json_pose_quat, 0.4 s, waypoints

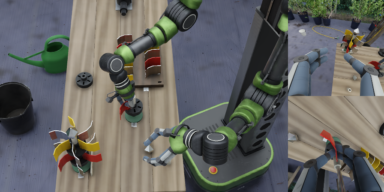R 570 -44 145, -4 -14 -99, 30 -95 12, 0, tips 0 -7 144, 12 6 146, -12 6 146. L 622 303 373, 78 -28 -56, -34 -94 0, 40, tips 0 29 145, 12 -28 147, -12 -28 147. Base. Camera 873 844 1543, -23 -52 -82, -91 41 -1
{"right": {"position": [0.570, -0.044, 0.145], "rotation": [0.065, 0.986, 0.150, -0.029], "gripper": 0.000, "thumb": [0.000, -0.007, 0.144], "index": [0.012, 0.006, 0.146], "middle": [-0.012, 0.006, 0.146]}, "left": {"position": [0.622, 0.303, 0.373], "rotation": [0.082, 0.871, -0.152, 0.461], "gripper": 0.040, "thumb": [0.000, 0.029, 0.145], "index": [0.012, -0.028, 0.147], "middle": [-0.012, -0.028, 0.147]}, "base": [0.000, 0.000, 0.000]}

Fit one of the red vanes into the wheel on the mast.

{"right": {"position": [0.570, -0.044, 0.132], "thumb": [0.000, 0.016, 0.131], "index": [0.012, -0.014, 0.135], "middle": [-0.012, -0.015, 0.135]}, "left": {"thumb": [0.000, 0.028, 0.145]}}
